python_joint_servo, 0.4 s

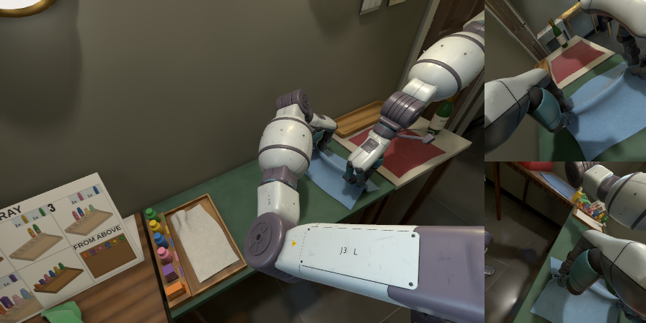R joints 105 57 -124 130 -126 25 -170, 434 -99 65, 0 2 -100, 25 97 2, 1, tips 22 33 153, 29 53 151, 7 55 151. L joints 67 15 -59 87 75 -75 -51, 620 -158 65, -1 -3 -100, 26 97 -3, 1, tips 22 -35 153, 29 -56 153, 7 -56 152. Torso joints 496. Base. Camera 244 478 718, 58 -41 -70, -65 -75 -10
right.servo_j([1.840, 1.003, -2.169, 2.272, -2.207, 0.444, -2.959])
right.gripper.move(0.001)
right.move_thumb(0.022, 0.033, 0.153)
right.move_index(0.029, 0.053, 0.151)
right.move_middle(0.007, 0.055, 0.151)
left.servo_j([1.163, 0.255, -1.027, 1.514, 1.311, -1.309, -0.882])
left.gripper.move(0.001)
left.move_thumb(0.022, -0.035, 0.153)
left.move_index(0.029, -0.056, 0.153)
left.move_middle(0.007, -0.056, 0.152)
torso.move(0.496)
base.move(0.000, 0.000, 0.000)

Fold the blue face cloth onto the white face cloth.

right.servo_j([1.933, 0.950, -2.120, 2.329, -2.136, 0.525, -2.879])
right.gripper.move(0.000)
right.move_thumb(0.024, 0.059, 0.144)
right.move_index(0.028, 0.043, 0.146)
right.move_middle(0.007, 0.053, 0.150)
left.servo_j([1.216, 0.281, -0.989, 1.583, 1.358, -1.383, -0.832])
left.gripper.move(0.000)
left.move_thumb(0.024, -0.060, 0.145)
left.move_index(0.029, -0.042, 0.147)
left.move_middle(0.007, -0.052, 0.150)
